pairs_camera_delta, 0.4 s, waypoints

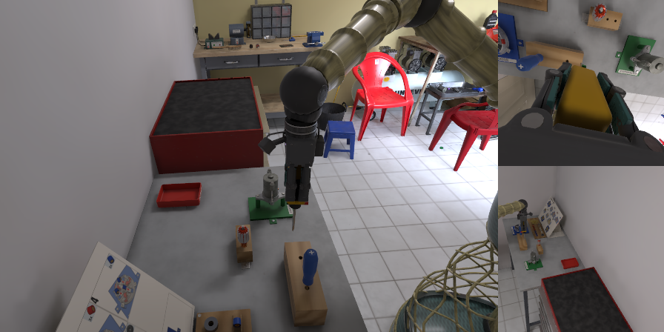R 109 48 664, 4 82 58, 6 -58 81, 42. Camera 695, -4 -82 -57

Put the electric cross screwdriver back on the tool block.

position x=+17 y=+41 z=-28 rotation rx=-0.4 ry=-4.6 rz=-3.4 grip=-10
